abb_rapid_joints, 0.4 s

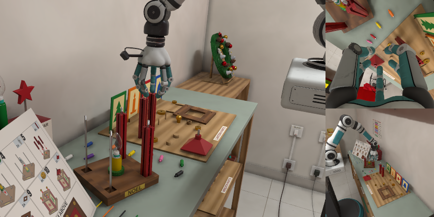R joints -9 31 107 2 41 108, 568 91 226, 0 2 -100, -18 -98 -2, 48, tips 0 -32 146, 30 -10 146, 19 26 147, -19 26 147, -31 -10 147. Torso joints 805. Base. Camera 145 988 526, 37 -87 -34, -91 -41 6
MoveAbsJ [-9.4,31.0,107.4,1.9,41.3,108.4], vmax, fine, tool0;
g_MoveTo 48.0;
Set_thumb [0.0,-31.9,146.4];
Set_index [30.3,-9.9,146.2];
Set_middle [18.8,26.2,146.6];
Set_ring [-18.7,26.0,146.7];
Set_little [-31.0,-9.9,146.9];
Set_torso [805.0];
Set_base [0.0,0.0,0.0];

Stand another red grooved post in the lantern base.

MoveAbsJ [1.9,36.5,98.5,0.6,44.9,90.6], vmax, fine, tool0;
g_MoveTo 48.3;
Set_thumb [0.0,-32.6,146.7];
Set_index [30.2,-10.0,146.2];
Set_middle [18.6,26.1,146.7];
Set_ring [-18.6,26.1,146.7];
Set_little [-30.9,-9.8,147.0];
Set_base [-0.2,0.0,0.0];
